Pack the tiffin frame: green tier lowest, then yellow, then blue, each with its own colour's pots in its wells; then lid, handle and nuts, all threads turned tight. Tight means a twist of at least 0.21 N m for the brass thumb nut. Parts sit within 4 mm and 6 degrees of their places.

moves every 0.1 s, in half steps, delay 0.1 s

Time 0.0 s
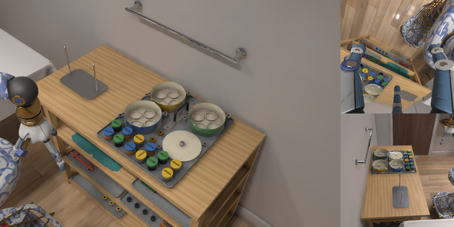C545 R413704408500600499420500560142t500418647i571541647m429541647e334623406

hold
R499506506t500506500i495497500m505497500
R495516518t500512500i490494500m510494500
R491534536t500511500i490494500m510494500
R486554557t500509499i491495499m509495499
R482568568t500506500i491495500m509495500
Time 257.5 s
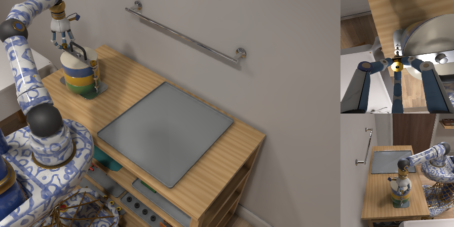C545 R385731587499600500520500402026t500478645i520509646m483511645e370665508

Rt500498500i501501500
R501500498500496500500t500500501i500501500
R503500499500456500500t500501500
R502500501500410500500t500500501i501502500m498501500
R502500501500386500500
R502498501501382498500t500499500m498500500
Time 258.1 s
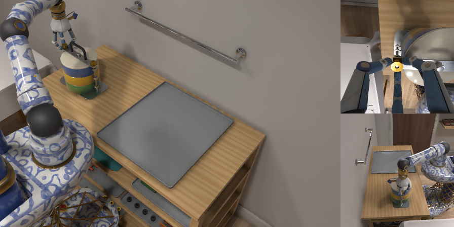C545 R385731587499600499560500420029t500478646i520510646m481512646e372663508

R500498500501382498500i501501501e512490499
R500500500500386500500t500499500i501501501
R500500500500424500500m499500501
Rt500499500
R500500500500496500500t500499500
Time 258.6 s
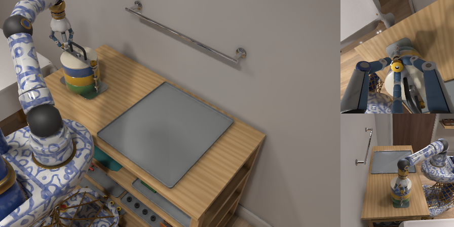C545 R385731587500600499600500495032t500476646i522512647m479512646e375660507

hold
Rt500501500i498500500m502499500
Rt500504500i495498500m504498500
Rm504497500
Rt500504500i496498500m504497500
Rt500504500i496497500m504497500
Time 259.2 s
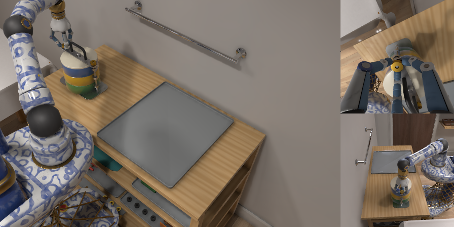C545 R385730587500600499600500496024t500480646i518510647m483510647e375660507

Rt500499500i499499499m501499499
Rt500508497i488493494m512493494
Rt500517491i477487485m523487486
R500500500500502500500t500522488i472484481m528484481
R500498500500514500500
R500498500500530500500i474484482m526484482
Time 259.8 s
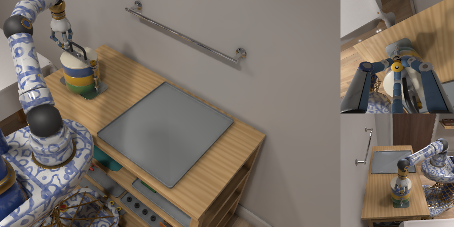C545 R385731587500600499600500491020t500481645i515509646m485510646e375661507

R500498500502538501500m525484482
R500498500502540501500i474485482
R500498500500540500500m524483482
R500498500500540500500
R500498500500540500500
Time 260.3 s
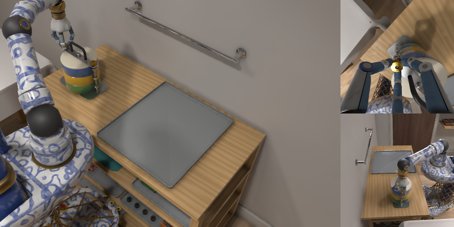C545 R385731587500600499590500457020t500481645i515508646m486510646e374661507

R500498500500540500500e490508502
R500498500500540500500
R500498500502540501500
R500498500502538501500m524481482
R499498502499538502500
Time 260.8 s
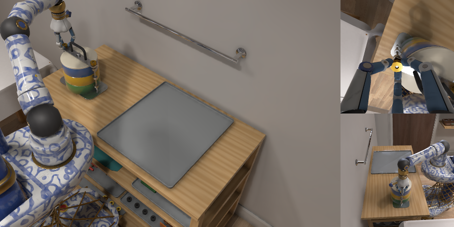C545 R385731587499600500568500427020t500481646i516508646m486510646e372662507

R499498502499540502500
R500498500500540500500
R500498500500540500500
R500498500500540500500i472487482m522480483
R500498500500540500500
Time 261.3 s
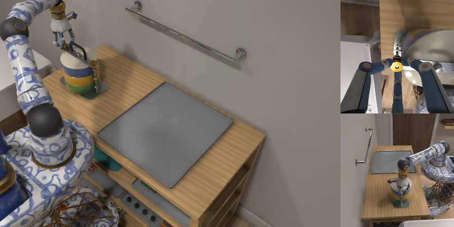C545 R385731587499600500538500407020t500481646i516508646m486510646e371663507

R500498500500538500500
R500498500500526500500
Re495506502
Ri473488482m521479482
hold
